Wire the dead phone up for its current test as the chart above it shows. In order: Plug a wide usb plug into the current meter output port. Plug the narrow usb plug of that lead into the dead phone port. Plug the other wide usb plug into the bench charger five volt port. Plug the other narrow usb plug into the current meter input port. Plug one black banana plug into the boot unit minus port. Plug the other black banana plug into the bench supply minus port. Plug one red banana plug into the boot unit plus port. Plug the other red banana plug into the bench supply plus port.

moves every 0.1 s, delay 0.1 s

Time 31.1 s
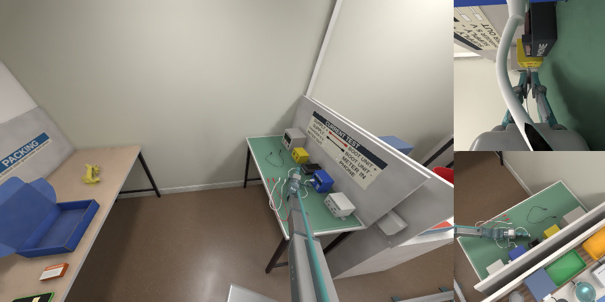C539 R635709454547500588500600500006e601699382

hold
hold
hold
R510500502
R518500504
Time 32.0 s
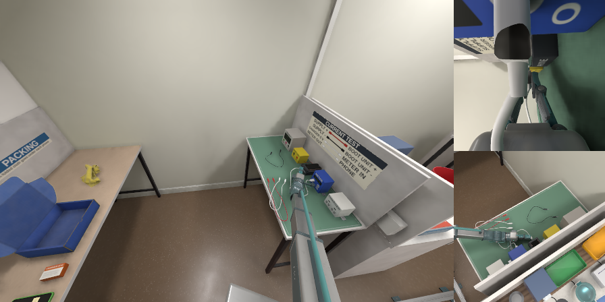C539 R643709455547500588500600500006e608699383

R513500502500499500500
R515500502
R515500503
hold
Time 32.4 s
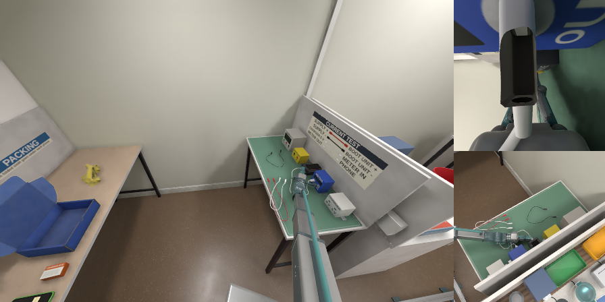C539 R645709455546500589500600499007e611699383

hold
hold
R512501503
R514501503
R515501503
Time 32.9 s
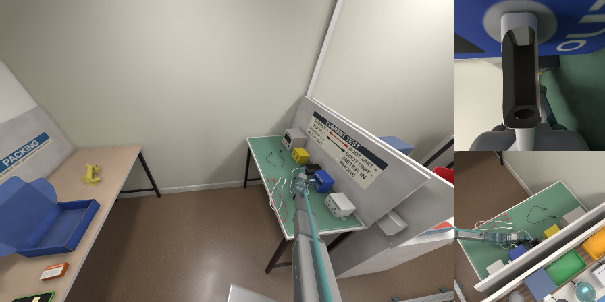C539 R646709455545500589500600499006e611699383

hold
hold
R511501502
R506501502
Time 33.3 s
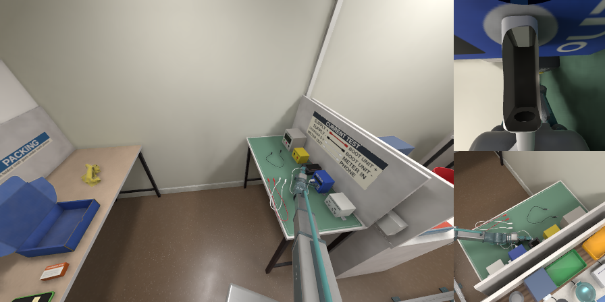C539 R646709455545500589500600499006e612699383

R502500501
R499500500
hold
hold
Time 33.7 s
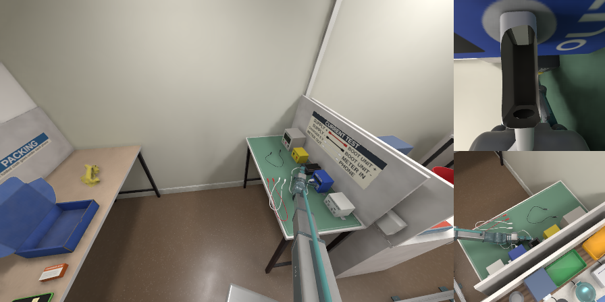C539 R644709455545500589500600500006e609699383

hold
R501500499500501500515
hold
hold
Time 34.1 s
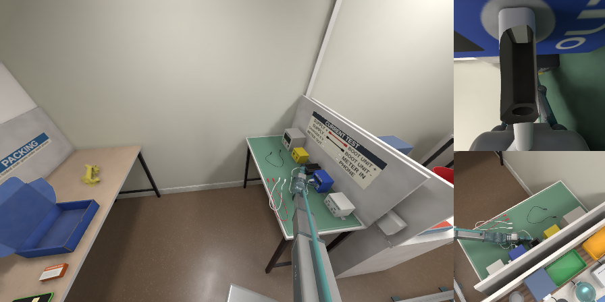C539 R644709455546500589500600500008e609699384

hold
hold
hold
hold
hold
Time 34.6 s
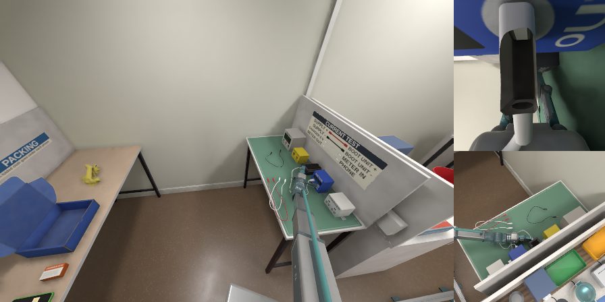C539 R644709455546500589500600500022e609699384

R493500490
R485496481
R477482478499499499500
R474467483496499498503
R474465488491497495500
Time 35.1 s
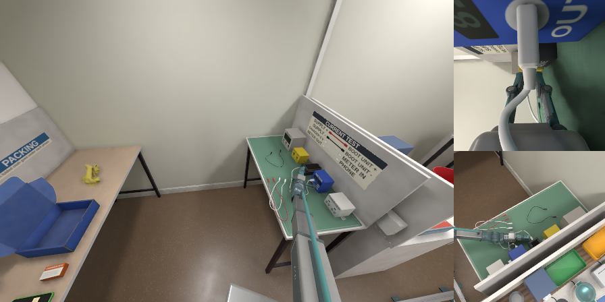C539 R640707450546500589500600500022e606697379

R476474489486495492500
R479486489483493489500
R481493489482493488500
R482497490482492488500
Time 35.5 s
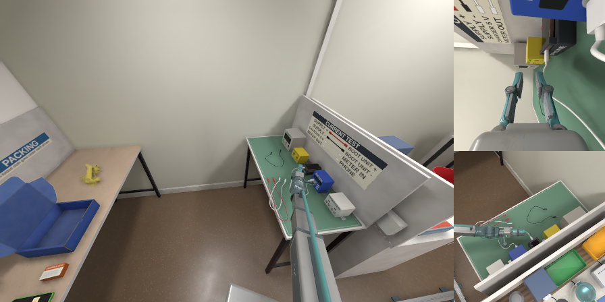C539 R631697446541511590511598484025e599681372

R483498490482492488500
R484499490482492488500
R483499489483492488500
R483499490483492488500
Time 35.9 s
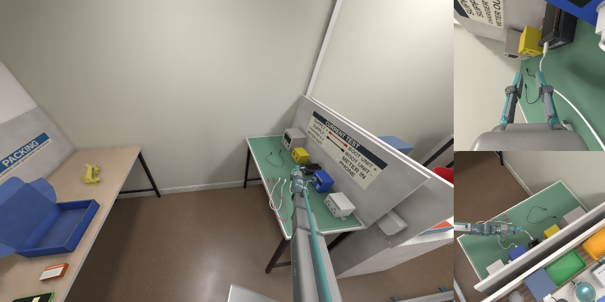C539 R625697442535524590527590465025e597674368

R482499490483491488500
R483500490483491488500
R484500490483490488500
R485501490483490488500
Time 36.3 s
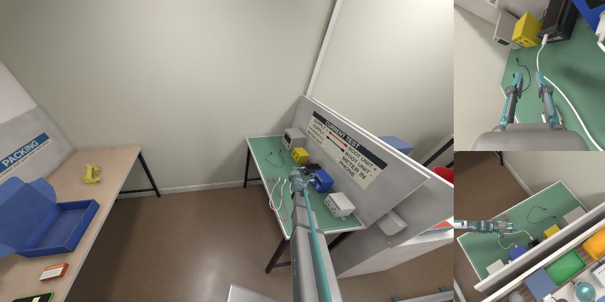C539 R620696438531538587544576452025e594667366

R486502491483490488500
R486504491483490488500
R487505491483490488500
R487507492483490489500
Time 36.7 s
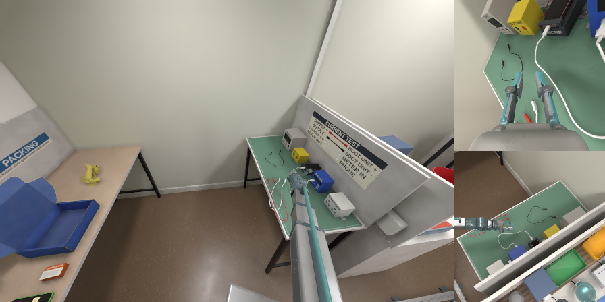C539 R615697435527551582560558445025e591662366

R488507492483490489500
R489508493483489490500
R490509493483489490500
R490511493483489490500
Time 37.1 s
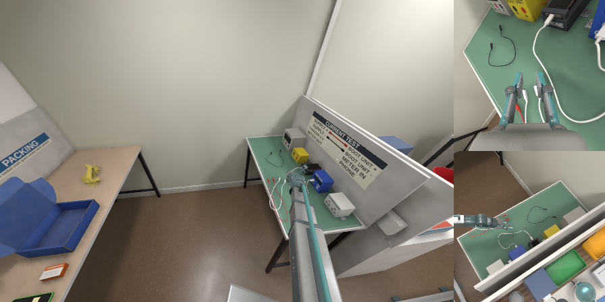C539 R611700432525563574573538443025e589658367

R490512493483489490500
R491513493483489490500
R491513494483489490500
R492512495483489491500
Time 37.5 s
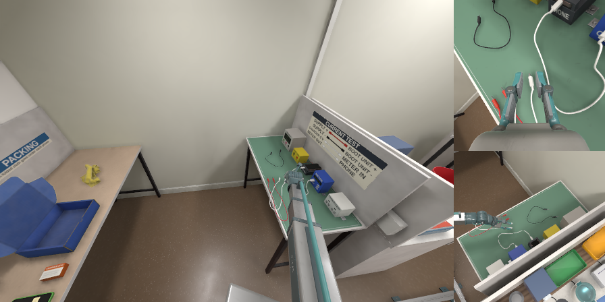C539 R607704430524574563584517448025e586657371

R493511495485490492500
R495508496489493495500
R497505497493496497500
hold
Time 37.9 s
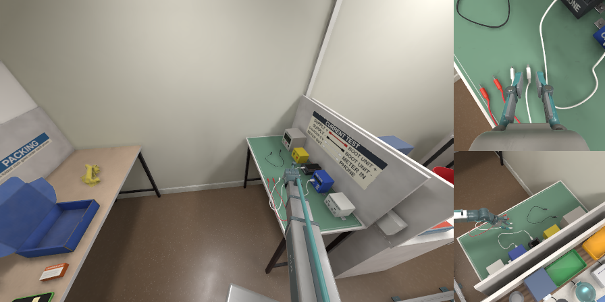C539 R605708428525581553590501456025e585656374

R499501500
hold
hold
hold
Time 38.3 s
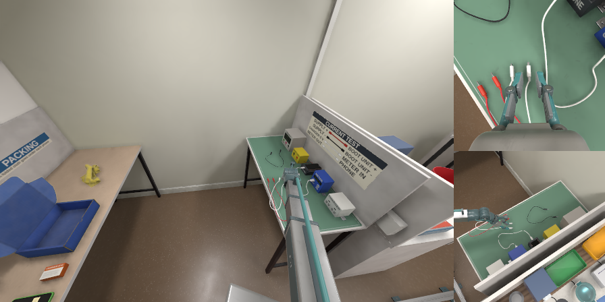C539 R605708428525582552590500457025e584656375

R502506505
R503511509
R503515509
R502515506
R501514502
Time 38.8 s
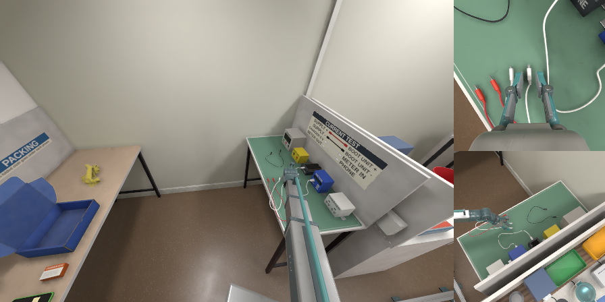C539 R605711430525582551590500457025e585660378

R501513501
R501509501
hold
hold
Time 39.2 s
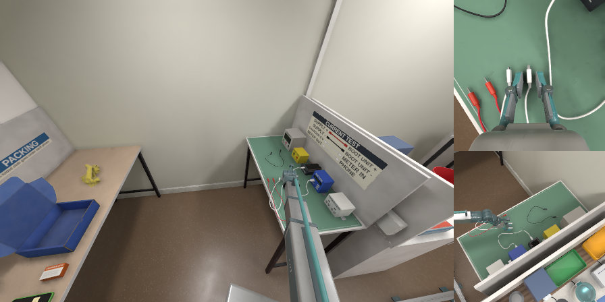C539 R606715431525582552590500457025e585663378

R500500500500500500490
R500500500500500500490
R500500500500500500490
R500500500500500500480
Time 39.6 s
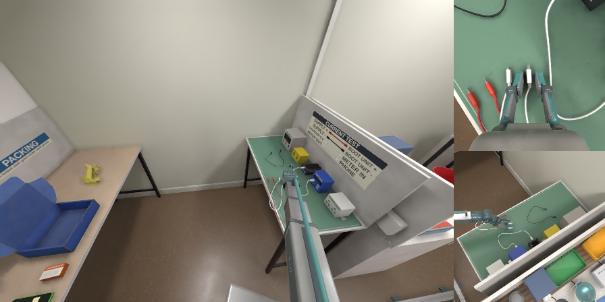C539 R606715431525582552590500457015e585663378

hold
hold
hold
hold
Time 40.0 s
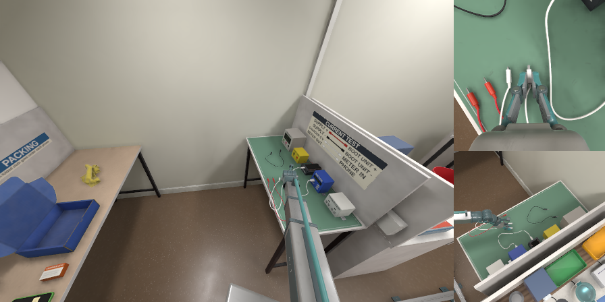C539 R606715431525582552590500457008e586663378

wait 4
R501487498503502501500
R503475495506504501500
R506468491511508502500
R508472487515510503500
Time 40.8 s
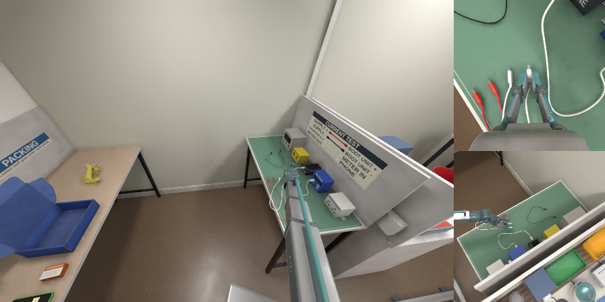C539 R607709430526579555588504453008e585659375

R510477485518512505500
R511481482519512505500
R512485478519512506500
R512489475519512506500
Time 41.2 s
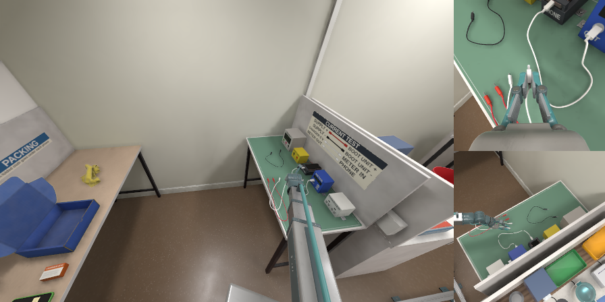C539 R610702424530568567580520444008e586658362

R514493471518512507500
R515495468518512508500
R516498466517512509500
R516499465518511510500
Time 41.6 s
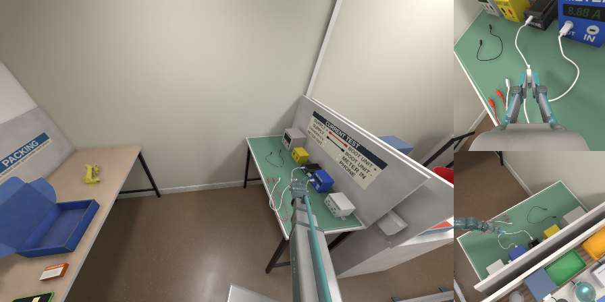C539 R615700413535555576569540440008e587661348

R516499464518511510500
R516499464518510510500
R516499464517510510500
R517499465517510510500
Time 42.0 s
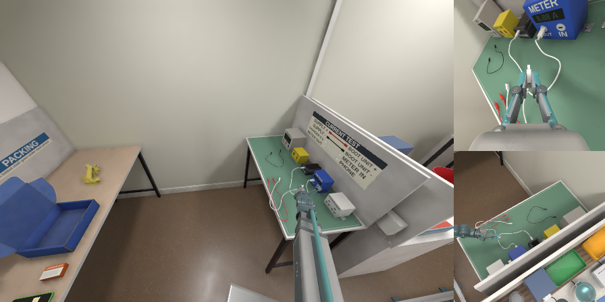C539 R620700403538544581557558442008e589665336

R517499465517509511500
R517499465517508511500
R516499464517508511500
R517499463517507512500
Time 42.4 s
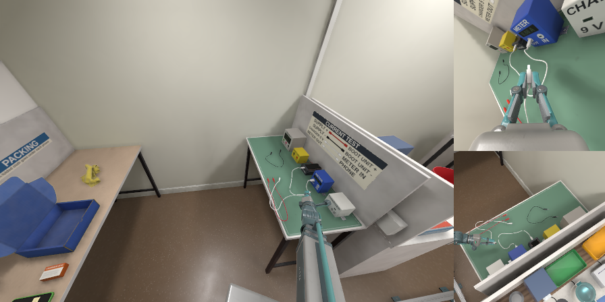C539 R626699389542531585541577452008e592671320

R517500464518507512500
R517501465518506512500
R517505468518506513500
R518508472518505513500
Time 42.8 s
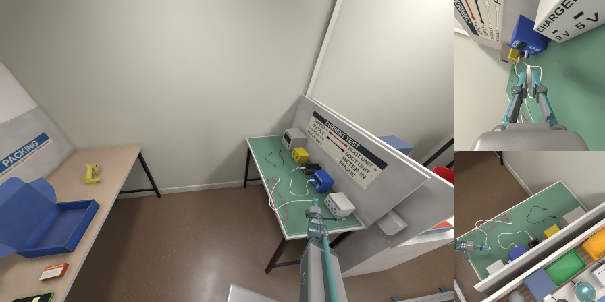C539 R632700377545519587525591467008e595676309

R519512478518504513500
R519516482518503513500
R519520486518502513500
R518522489518501513500
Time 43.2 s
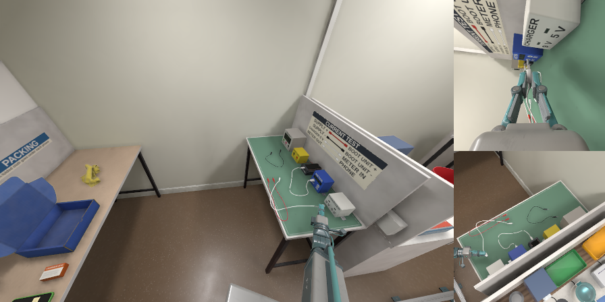C539 R638705370546507588509599487008e599686304

R515518493514500510500
R512510497
R508503500
R506500501
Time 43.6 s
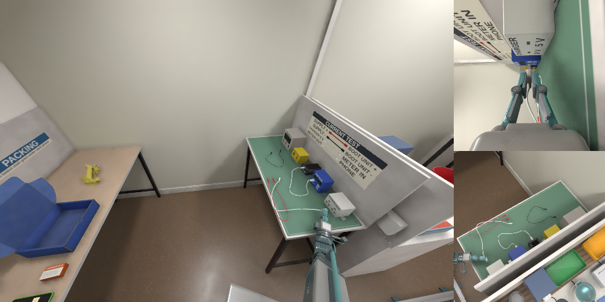C539 R643709368546500589500600500008e604694303

R504500501
hold
hold
hold
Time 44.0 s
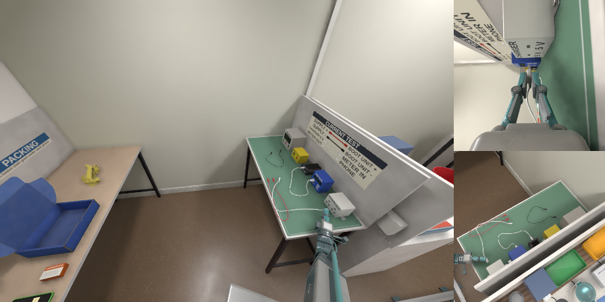C539 R644709368546500589500600500008e605694303

R509500501
R518500502
R524500503
R523500502
R518500502
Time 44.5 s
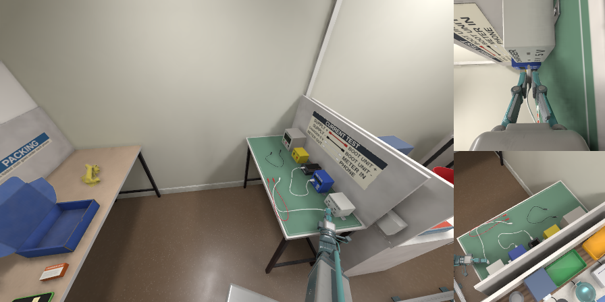C539 R650709369546500589500600499008e611694304

R514500501
R511500501
R510500502
R512500502501501500500
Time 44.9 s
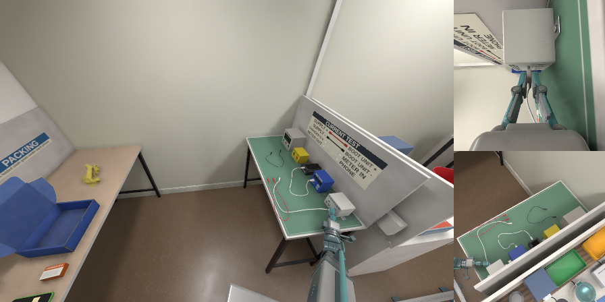C539 R654709369545501589500600499008e614694305

R514500502
R513500502
R510500502
hold
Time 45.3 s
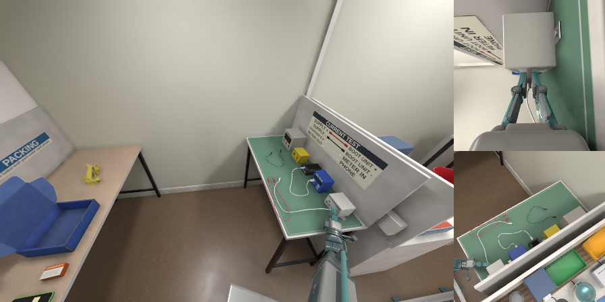C539 R656709369545500589500600500008e616695305

hold
R512500502
R514500503
hold
hold
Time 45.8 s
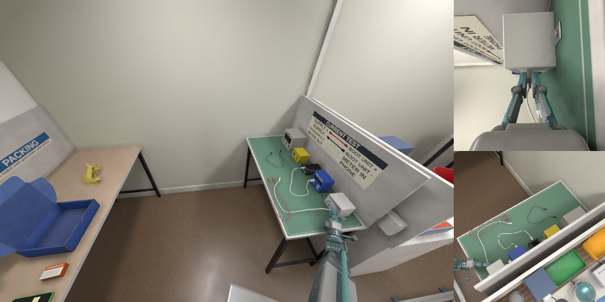C539 R657709370544500590500600500008e617694305

R506500502
R500500501
R499500500
hold
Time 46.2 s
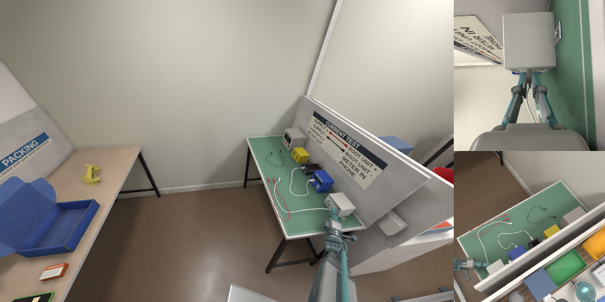C539 R655709370545500589500600500008e615695305

hold
R501500499500501500514
hold
hold
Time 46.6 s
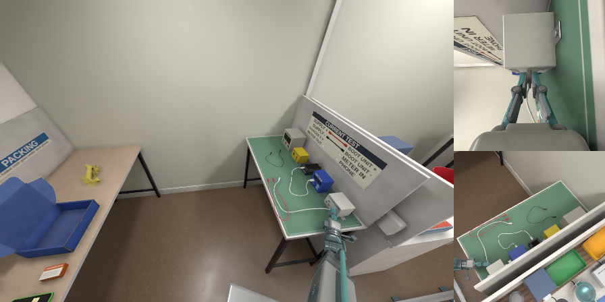C539 R655709370546500589500600500009e615695305

hold
hold
hold
hold
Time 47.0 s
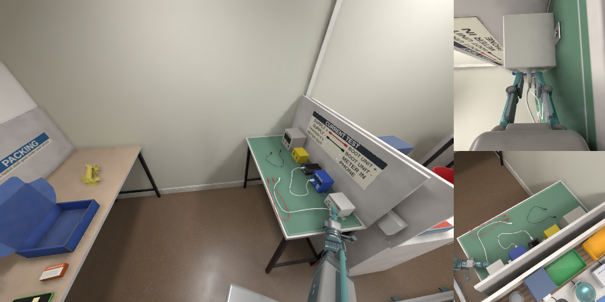C539 R655709370546500589500600500022e615695305

hold
R492499490
R484496481
R476480480499500499500
R473465490497500498500
R472464508492499494500
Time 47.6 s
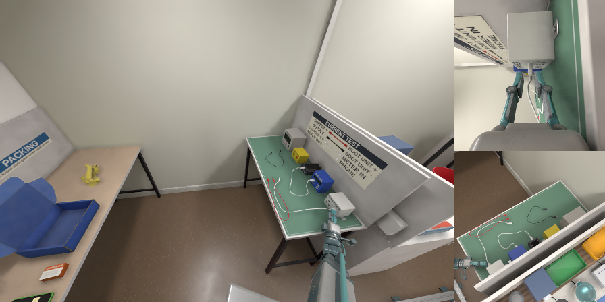C539 R650706364546500589501600500022e608689300

R471475523486498491500
R472488533482497488500
R473495536481496487500
R474499536481496486500
